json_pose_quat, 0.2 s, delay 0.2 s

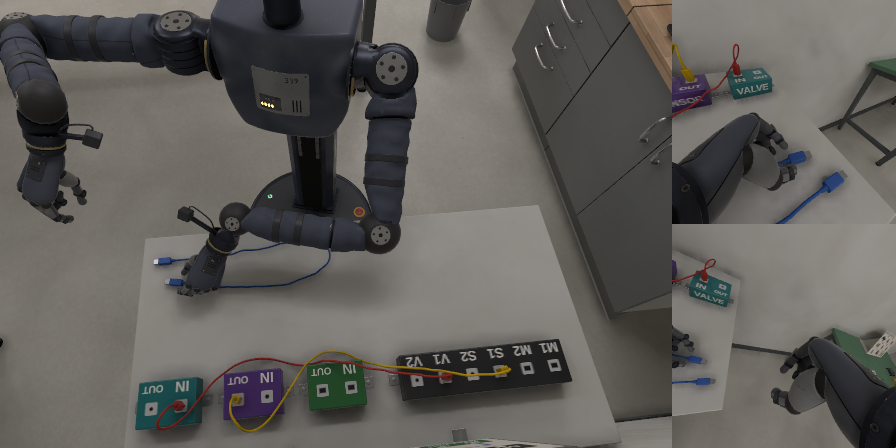R 451 -350 235, -1 0 -100, 98 -20 -1, 14, tips 15 26 124, 15 67 126, 7 43 74, -10 40 66, -21 39 60. L 500 -173 29, 8 -64 -77, -99 -11 -1, 14, tips 15 -26 124, 15 -67 126, 6 -44 75, -10 -40 66, -21 -39 60. Base. Camera 735 228 985, -43 -7 -90, -19 98 1
{"right": {"position": [0.451, -0.350, 0.235], "rotation": [0.002, -0.775, -0.632, 0.002], "gripper": 0.014, "thumb": [0.015, 0.026, 0.124], "index": [0.015, 0.067, 0.126], "middle": [0.007, 0.043, 0.074], "ring": [-0.010, 0.040, 0.066], "little": [-0.021, 0.039, 0.060]}, "left": {"position": [0.500, -0.173, 0.029], "rotation": [0.225, 0.700, -0.627, 0.258], "gripper": 0.014, "thumb": [0.015, -0.026, 0.124], "index": [0.015, -0.067, 0.126], "middle": [0.006, -0.044, 0.075], "ring": [-0.010, -0.040, 0.066], "little": [-0.021, -0.039, 0.060]}, "base": [0.000, 0.000, 0.000]}

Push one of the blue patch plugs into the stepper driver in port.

{"right": {"thumb": [0.014, 0.026, 0.124], "middle": [0.006, 0.043, 0.074], "ring": [-0.010, 0.040, 0.065], "little": [-0.021, 0.039, 0.059]}, "left": {"position": [0.502, -0.182, 0.014], "rotation": [0.224, 0.703, -0.623, 0.259], "gripper": 0.007, "thumb": [0.015, -0.031, 0.124], "index": [0.015, -0.061, 0.126], "middle": [0.006, -0.044, 0.074], "ring": [-0.010, -0.040, 0.065], "little": [-0.022, -0.039, 0.059]}}
